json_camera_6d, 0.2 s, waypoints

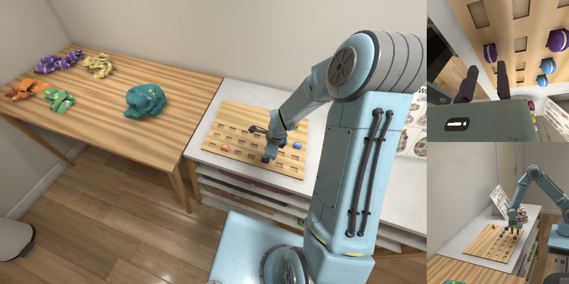R 233 38 756, 1 58 81, 34 -77 54, 36. Base. Camera 712, 0 -57 -82
{"arm": {"position": [0.233, 0.038, 0.756], "rotation": [-0.941, -0.272, 0.202, 0.339, -0.767, 0.545], "gripper": 0.036}, "base": [0.000, 0.000, 0.000]}

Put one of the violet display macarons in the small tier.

{"arm": {"position": [0.233, 0.047, 0.767], "rotation": [-0.941, -0.272, 0.203, 0.339, -0.767, 0.545], "gripper": 0.036}, "base": [0.000, 0.000, 0.000]}
